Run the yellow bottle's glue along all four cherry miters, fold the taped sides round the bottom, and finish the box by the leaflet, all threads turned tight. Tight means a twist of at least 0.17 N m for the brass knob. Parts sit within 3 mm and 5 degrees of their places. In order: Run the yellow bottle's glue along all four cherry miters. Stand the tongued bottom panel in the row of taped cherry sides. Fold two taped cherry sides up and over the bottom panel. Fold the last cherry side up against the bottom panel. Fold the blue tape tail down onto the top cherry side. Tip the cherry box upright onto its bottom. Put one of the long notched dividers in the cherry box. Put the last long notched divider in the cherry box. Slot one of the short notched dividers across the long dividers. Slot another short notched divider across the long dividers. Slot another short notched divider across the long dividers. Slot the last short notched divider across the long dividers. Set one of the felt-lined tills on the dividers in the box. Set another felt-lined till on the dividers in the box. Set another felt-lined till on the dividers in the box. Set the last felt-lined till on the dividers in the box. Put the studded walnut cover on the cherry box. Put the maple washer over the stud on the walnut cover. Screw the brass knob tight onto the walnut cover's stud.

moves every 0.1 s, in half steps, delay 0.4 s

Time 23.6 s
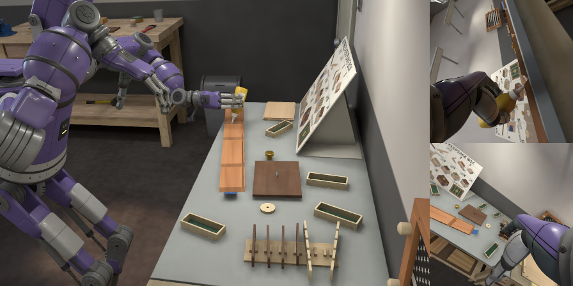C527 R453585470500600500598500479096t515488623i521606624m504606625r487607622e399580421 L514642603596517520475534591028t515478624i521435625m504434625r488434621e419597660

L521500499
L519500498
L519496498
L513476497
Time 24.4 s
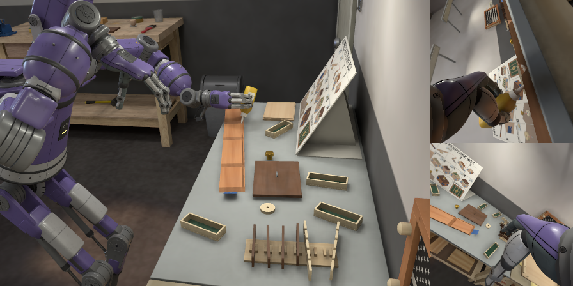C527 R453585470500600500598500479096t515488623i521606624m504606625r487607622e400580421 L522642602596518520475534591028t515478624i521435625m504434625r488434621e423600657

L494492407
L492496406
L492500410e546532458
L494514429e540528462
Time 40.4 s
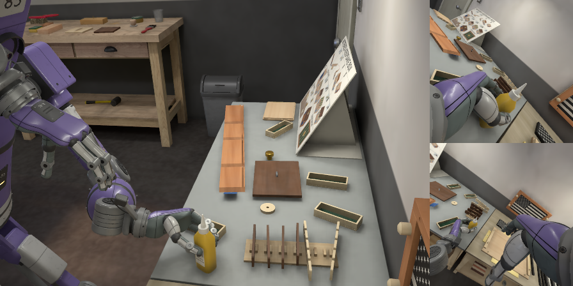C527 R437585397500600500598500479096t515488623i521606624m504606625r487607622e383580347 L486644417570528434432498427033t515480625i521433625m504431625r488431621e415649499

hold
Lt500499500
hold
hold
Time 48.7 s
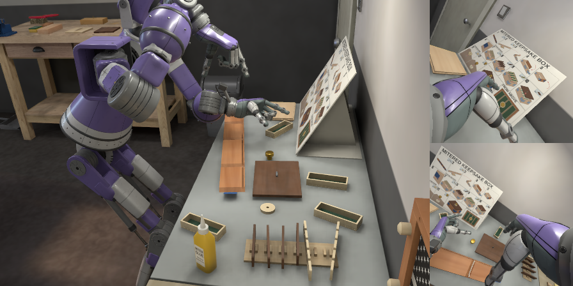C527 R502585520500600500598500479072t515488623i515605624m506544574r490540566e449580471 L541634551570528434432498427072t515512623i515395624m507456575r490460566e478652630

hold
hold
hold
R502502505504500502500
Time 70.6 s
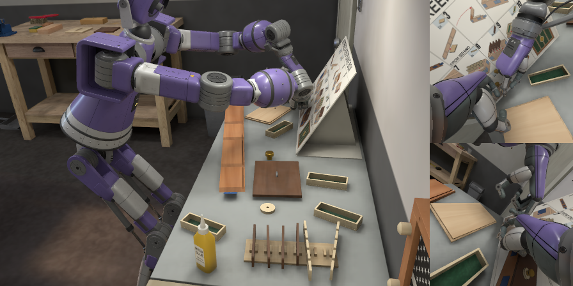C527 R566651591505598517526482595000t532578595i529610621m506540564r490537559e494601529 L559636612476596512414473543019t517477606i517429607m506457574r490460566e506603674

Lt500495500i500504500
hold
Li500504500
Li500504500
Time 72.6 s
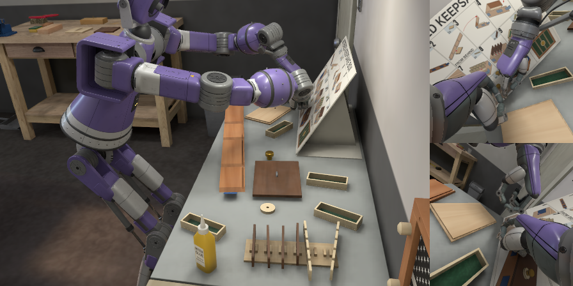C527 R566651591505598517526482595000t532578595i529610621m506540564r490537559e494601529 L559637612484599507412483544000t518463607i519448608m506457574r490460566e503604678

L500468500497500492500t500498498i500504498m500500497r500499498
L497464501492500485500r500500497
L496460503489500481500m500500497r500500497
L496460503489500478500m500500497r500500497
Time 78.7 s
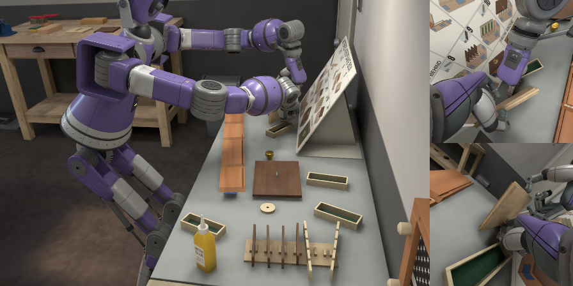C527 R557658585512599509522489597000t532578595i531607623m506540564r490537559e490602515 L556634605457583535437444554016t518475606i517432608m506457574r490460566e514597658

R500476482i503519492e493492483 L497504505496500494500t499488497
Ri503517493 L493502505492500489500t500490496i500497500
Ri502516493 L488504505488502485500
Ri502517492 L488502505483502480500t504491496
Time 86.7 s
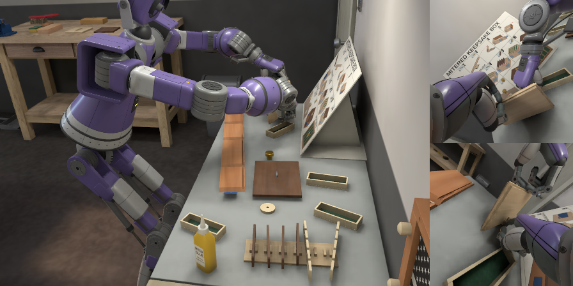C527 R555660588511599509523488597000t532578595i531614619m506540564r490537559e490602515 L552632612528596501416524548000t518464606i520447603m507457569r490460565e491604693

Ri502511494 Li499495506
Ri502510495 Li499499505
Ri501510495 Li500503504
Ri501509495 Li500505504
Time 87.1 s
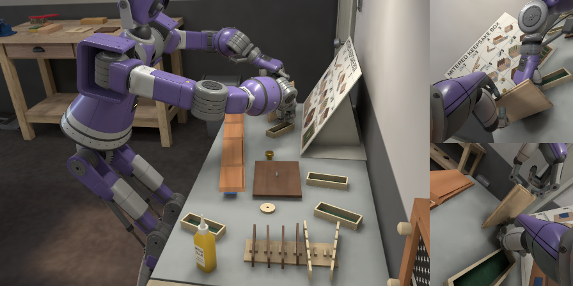C527 R555660588511599509523489597000t532578595i531615619m506540564r490537559e490602515 L551632612529596501416525548013t518471607i517429606m506457572r490460566e490604694

Ri501511494 L496520503i501507503
Ri501510495 Li501507503
Li500506503
hold
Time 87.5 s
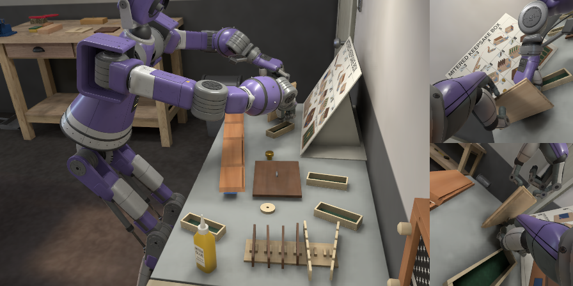C527 R555660588511599509522489597000t532578595i530613620m506540564r490537559e490602515 L551632612530596501416526548014t518471606i516426608m506457574r490460566e490604694

Ri501510495
Ri501509496
Li499494505
Ri500509496 Li498493505
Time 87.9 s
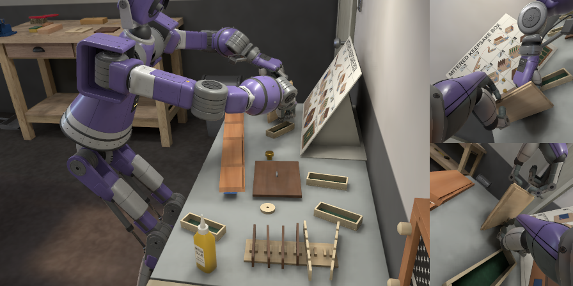C527 R555660588511599509522489597000t532578595i530612620m506540564r490537559e490602516 L550632612529596501416525548007t518470606i518439607m506457574r490460566e490604694

R500494500 L502518501496500495500i498491506
L499518502486500484500i498491506
R500496500i501509495 L498518504481500477500i498491506
L496518503478500473500i498492505
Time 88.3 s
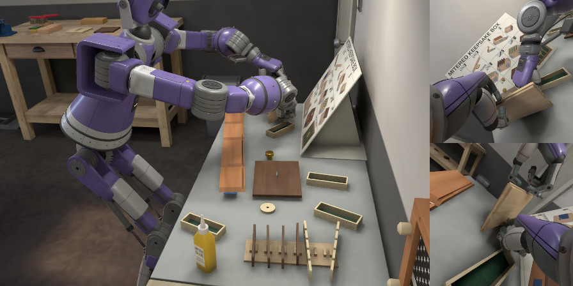C527 R555660589511599509522489597000t532578595i529611621m506540564r490537559e490602516 L550632612529596501416525548007t518470606i519441606m506457574r490460566e490604694

R500498500i501509496 L497518501478500473500i499495504
L497516501478500473500
R498498499i501508497 L499514502478500473500i500503501
L499514502478500473500i501506500
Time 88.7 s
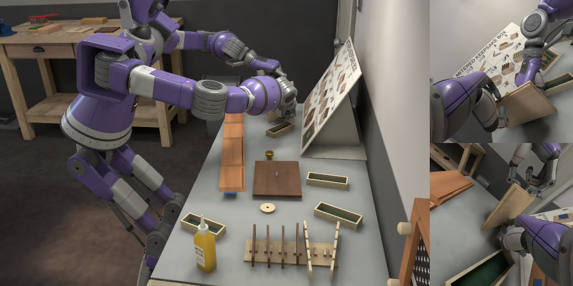C527 R555660589512599509522488597000t532578595i529611621m506540564r490537559e490602516 L551632612542590490420542544011t518471606i517433609m506457574r490460566e485605698

Ri500507496 L497508501484502483500i501508498
Ri500507496 L498504499i502508497
L500500500498500499500i502508497
Ri500504498 L500498500i501506497
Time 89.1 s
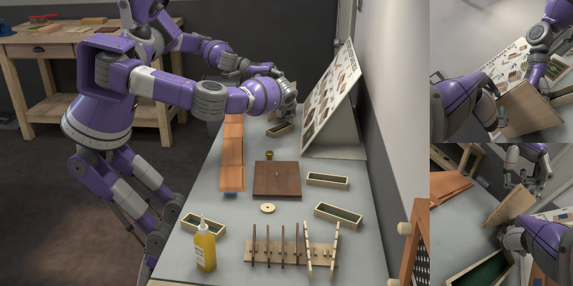C527 R555660588512599510522487597000t532578595i529613621m506540564r490537559e490603515 L551633612560577477431564535014t518471606i516427612m506457574r490460566e477609702

Li501505498
hold
Ri501502499 Li500502499
R500500500
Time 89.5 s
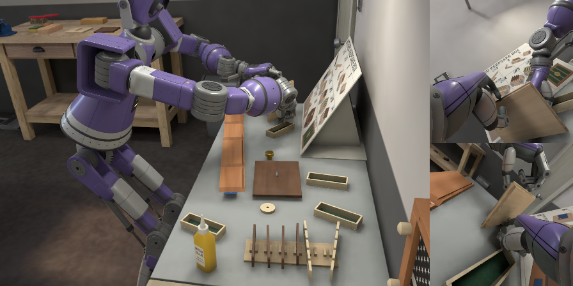C527 R555660589511599511522487597000t532578595i529614619m506540564r490537559e490603515 L551632612564572472436570532010t518471606i518434609m506457574r490460566e474611703

Ri501501499
Ri501501500 Li500500501
hold
Ri501501500 Li499499501
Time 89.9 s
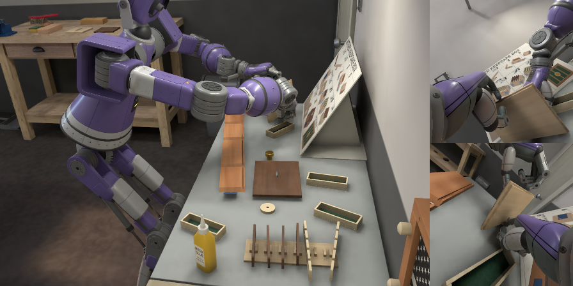C527 R555660589511599511522487597000t532578595i529614620m506540564r490537559e490603515 L551632612564572472435570532008t518470606i518438607m506457574r490460566e474611703

Ri500499500 Lt499506500i498493501
Ri500499500 Lt499507500i498490500
Li498490500
Li500496499
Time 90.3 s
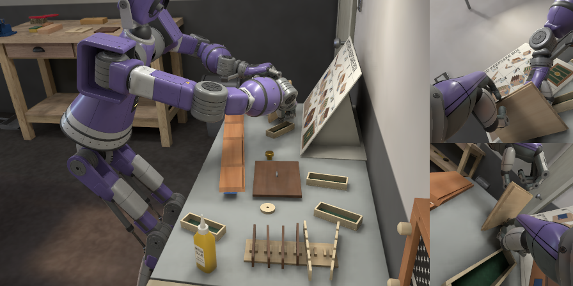C527 R555660589511599511522487597000t532578595i529612621m506540564r490537559e490603515 L551632612564572472435569532008t518471606i518437607m506457574r490460566e474611703

Ri500499501
Li500502500
L501498498
L503496499
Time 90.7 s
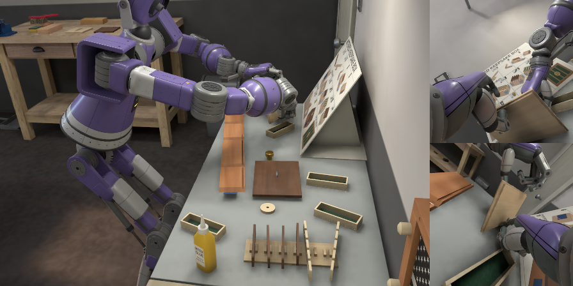C527 R555659589511599512522486597000t532578595i529611621m506540564r490537559e490603515 L551632612564572472435569532020t517477606i516427608m506457574r490460566e474611703

L505496494
Ri499500500 L510496489e514500491
L512498486
L513498489
Ri500499500 L509500491506504505500
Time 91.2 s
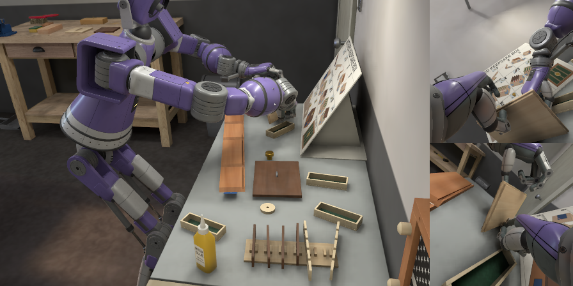C527 R555660589511599512522486597000t532578595i529611621m506540564r490537559e490603515 L551632612564572473435569532020t517478606i517429608m506457574r490460566e474611703

Ri501500500 L506502496512510515500i500501500
L503504499516512522500t500499500
Ri500499500 L502504501517512524500t500499500
Ri500499500 L502504501517514524500t500498500i500502500
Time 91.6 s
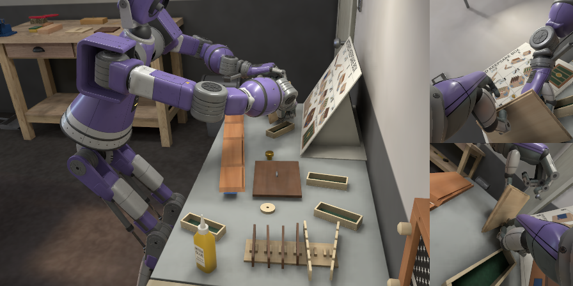C527 R555660589511599512522486597000t532578595i528611621m506540564r490537559e490603515 L553632609563572473435569532020t517478606i517429608m506457574r490460566e477612701

L502504501517514524500t500499500i500501500
L501504498517514524500i500502499
Ri500499500 L501504498518514525500i500501500
L503506499518514525500t500499500
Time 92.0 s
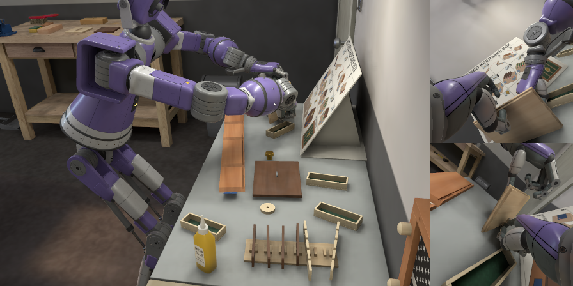C527 R555660589511599512522486597000t532578595i529610621m506540564r490537559e490603515 L554633609549584477429554545019t517477606i517430608m506457574r490460566e480607700

L503506499517514524500t501500500
L501506498517514524500t500498500i500502500
L501506498518514525500t500499500i500501500
L501504498513510518500i500499500
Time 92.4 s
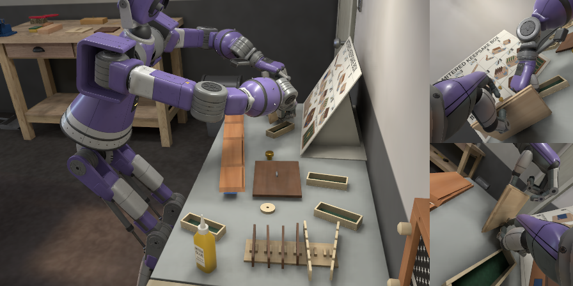C527 R555660589511599512522486597000t532578595i529610621m506540564r490537559e490603515 L553634609531594484426534558017t517476606i517431607m506457574r490460566e485601699

Li500499500
Ri500499501 L500500500501500503500
Li500501500
Lt501495500i501505500
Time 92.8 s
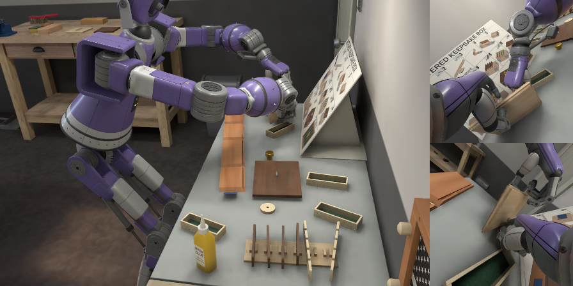C527 R555660589511599512522486597000t532578595i529610621m506540564r490537559e490603515 L553636609513599493428514568015t517475607i517432608m506457574r490460566e491599695

L500500500
Ri499500500 Li501505500
Lt500498500i500505500
Lt500499500i500505500
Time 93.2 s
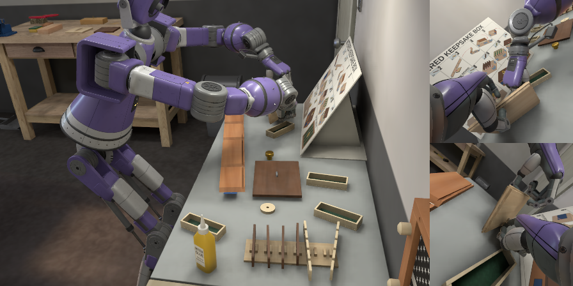C527 R555660589511599512522486597000t532578595i529609622m506540564r490537559e490603515 L553636609511599495429512569015t517475606i517432608m506457574r490460566e493598693

Lt500499500i500505500
Lt500497500i501505500
Lt500496500i501505500
Ri501500500 Lt500496500i501505500
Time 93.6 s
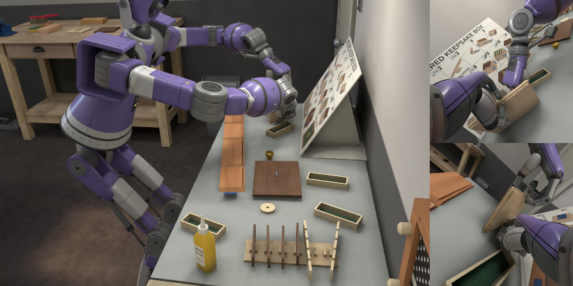C527 R555660589511599512522486597000t532578595i528609622m506540564r490537559e490603515 L553636609511599494429512569007t518470607i518438608m506457574r490460566e493598693

Lt500500499i500501499
Lt501495496i501506495m500499499r500500498
Lt501489493i502511492m501500497r500500497
Lt502485492i503514491
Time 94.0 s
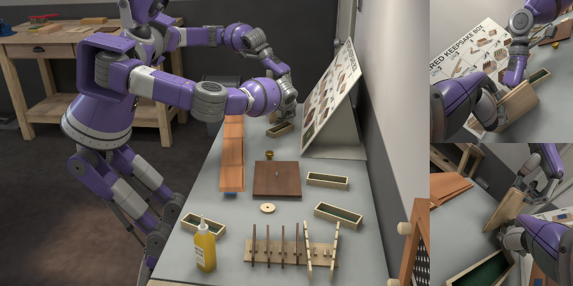C527 R555660589511599512522486597000t532578595i528610622m506540564r490537559e490603515 L553636609511599494429512569002t518467607i519443609m506457574r490460566e493598693

Lm500500497r500500497
Ri500500499 Lt501485492i502515491m500500497r500500497
Li503515491m500500497
Lm500500497r500500497
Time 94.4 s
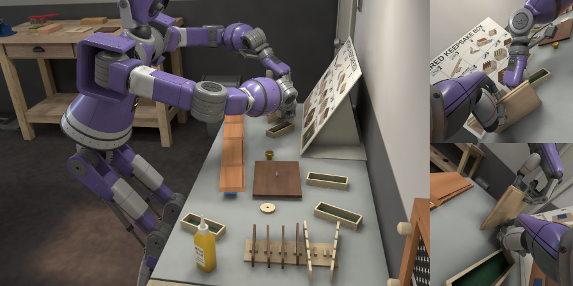C527 R555660589511599512522486597000t532578595i529610622m506540564r490537559e490603515 L553636609511599495429512569001t518466606i519443607m506457572r490460564e493598693

hold
Ri500500501 Lm500500497r500499497
R503496495 L497498501
R510490485 L495492504m500500497r500499498
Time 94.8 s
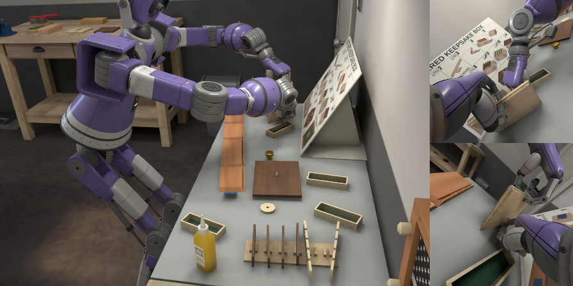C527 R555660589511599512522486597000t532578595i529610621m506540564r490537559e490603515 L553636609511599494429512569001t518466606i519444608m507457568r490460560e493598693

R513478471 L492482507
R509462455 L489470508502500501500t502485491m500499498r500499499
R500454439 L488458510506500505500
R493454427 L486448511510500512500
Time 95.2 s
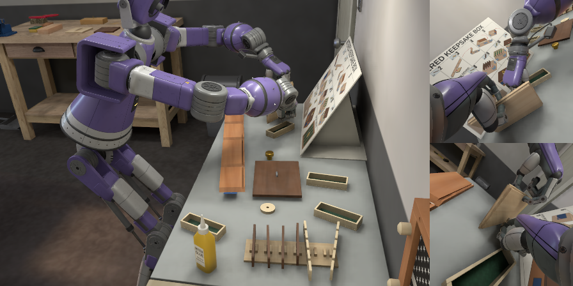C527 R556659588511599512522486597000t532578595i529610621m506540564r490537559e490603515 L552635610511599495429512569001t517466606i519444608m507457565r490459558e492598693

R491468439e482480457 L489456508510500512500
R496486473 L495478502e506486496
Le502490501
L501500503
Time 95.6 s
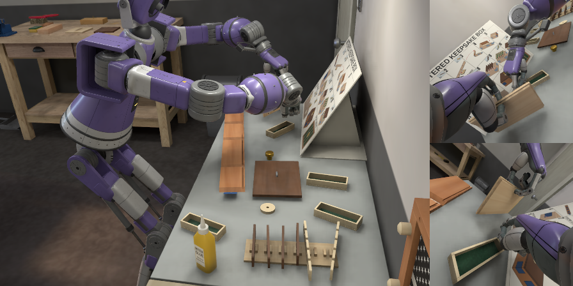C527 R557651578512599512522486597000t532578595i529610622m506540564r490537559e488600510 L550628612508600497428508569001t517466606i519444608m506456563r490458557e492596694

hold
hold
hold
R477492466502508501500
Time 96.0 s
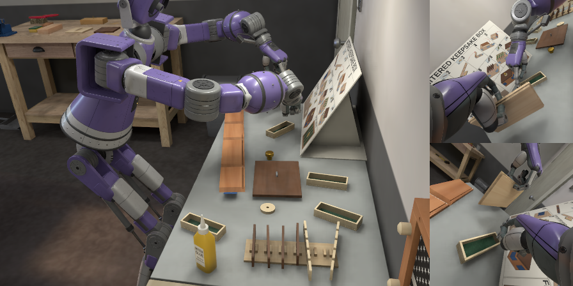C527 R556648572511599512522486597000t532578595i529610622m506540564r490537559e486597505 L549624613504600500428503569001t517466606i519444608m506456563r490458556e494593693

R456482432504516502500
R446476413504520502500
R445476418503518504500e428476420
R445478418503518504500
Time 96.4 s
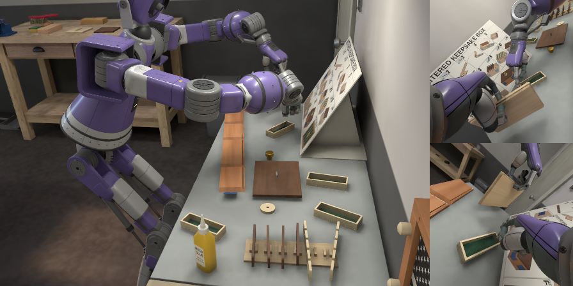C527 R555648570511599512524486596000t532578595i529610622m506540564r490537559e484597502 L549624613504600500428503569001t517466606i519444608m506456563r490458556e494593693

R445478418503520504500
R445478418503520504500
R447476419503518504500
R445478418503518504500e417480455
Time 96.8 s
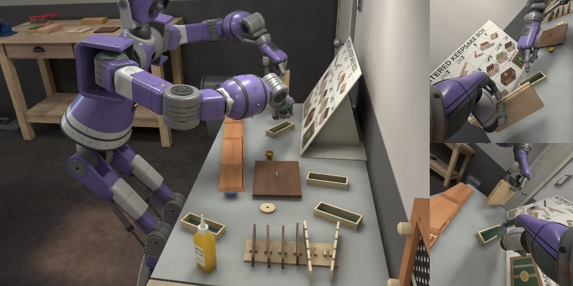C527 R544643552512599512537484591000t532578595i529610622m506540564r490537559e469593484 L549624613504600500428503569001t517466606i519444608m506456563r490458556e494592693

R446480421503518504500
R446478416503520504500
R445476418503518504500
R447478419503518504500
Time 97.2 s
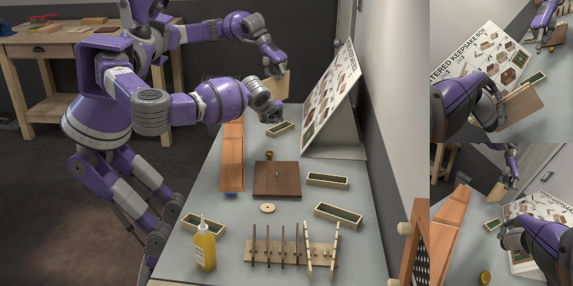C527 R534639537512599513549483586000t532578595i529610622m506540564r490537559e456592475 L549624613504600500428503569001t517466606i519444608m506456563r490458556e494592693

R451480425503518504500
R467488451 Lt503485492m500499500r500499499
R487496482
R501500498500500500500
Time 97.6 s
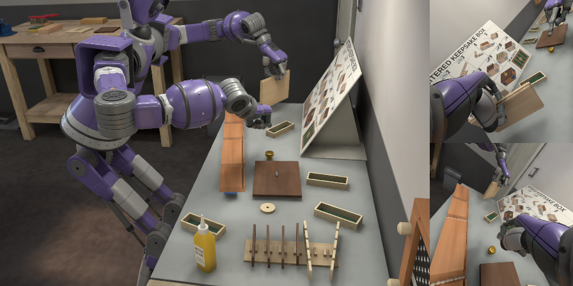C527 R523634520512598513560483578000t532578595i529610622m506540564r490537559e438588468 L549624613504600500428503569001t517466606i519444608m506456563r490458556e494593693

hold
hold
hold
B498497500
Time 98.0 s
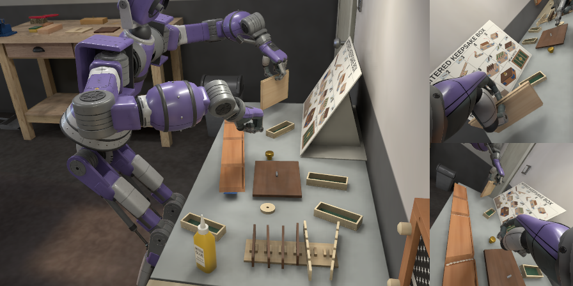C527 R517632511511598513566483573000t532578595i529610622m506540564r490537559e427587466 L549624613504600500428503569002t518466607i519444608m506455563r490457556e494593693

B494493500
B490488500
B486483500
B482478500
B478475499
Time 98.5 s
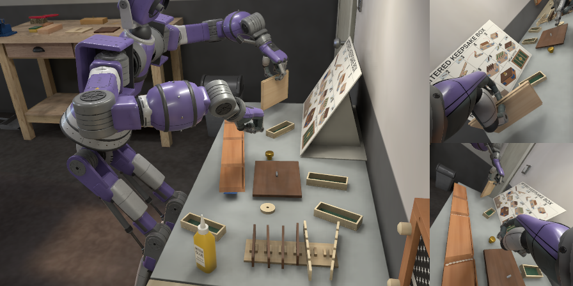C527 R517632511511598513566483573000t532578595i529610622m506540564r490537559e427587465 L549625612504600500428503569002t518466607i519444608m506455563r490457556e493593693

B475471499
B473468500
B471465500
B469464500
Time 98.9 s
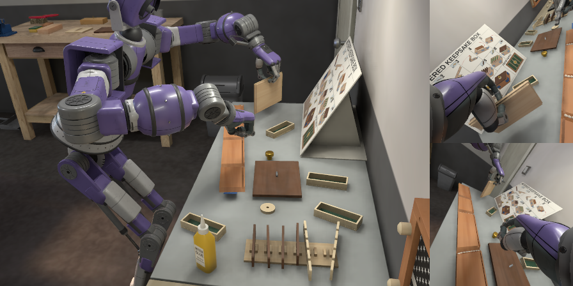C527 R509632504511598513566483573000t532578595i529610622m506540564r490537559e420587460 L541624606504600500428503569002t518466607i519444608m506455563r490457556e487593688

B468462499
B468461499
B468461499
B469463500
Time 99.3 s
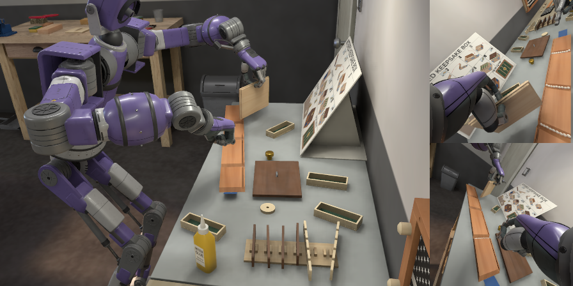C527 R494632493511598513566483573000t532578595i529610622m506540564r490537559e406587449 L526624595504600500428503570002t518466607i519444608m506455563r490457556e473593677

B469464500
B471467500
B473469499
B477473499
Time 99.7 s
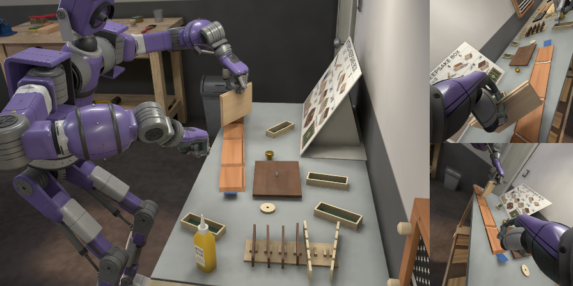C527 R477632480512598513566482573000t532578595i529610622m506540564r490537559e389587436 L510624581504600500428503570002t518466607i519444608m506455563r490457556e457593664

B480475500
B484480500
B487485500
B491490500
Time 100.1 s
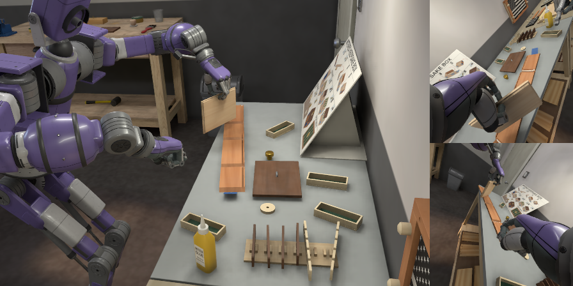C527 R462632469512598513566482573000t532578595i529610622m506540564r490537559e374587425 L495624570504600500428503570002t518466607i519444608m506455563r490457556e442593653

B496495500
hold
hold
hold
